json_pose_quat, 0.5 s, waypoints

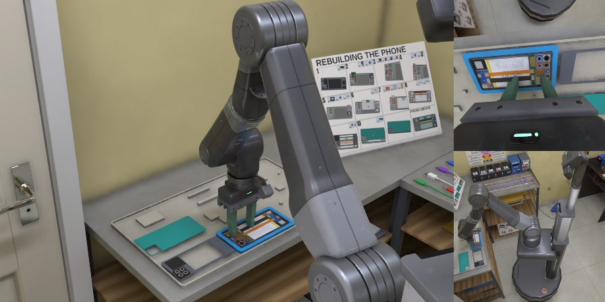R 532 20 23, 1 -1 -100, -37 93 -1, 45. Base. Camera -556 429 866, 83 -28 -48, -32 -95 1
{"arm": {"position": [0.532, 0.020, 0.023], "rotation": [0.002, -0.190, 0.982, -0.004], "gripper": 0.045}, "base": [0.000, 0.000, 0.000]}

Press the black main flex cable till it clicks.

{"arm": {"position": [0.531, 0.023, 0.033], "rotation": [-0.001, -0.211, 0.977, -0.006], "gripper": 0.046}}
